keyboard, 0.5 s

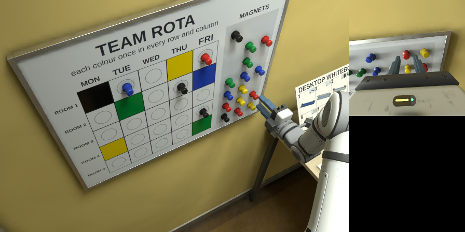R 276 836 727, -46 1 89, -1 100 -1, 35. Camera 1880, -3 78 63, 100 4 0

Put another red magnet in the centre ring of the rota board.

> a11 r2 w20 x35
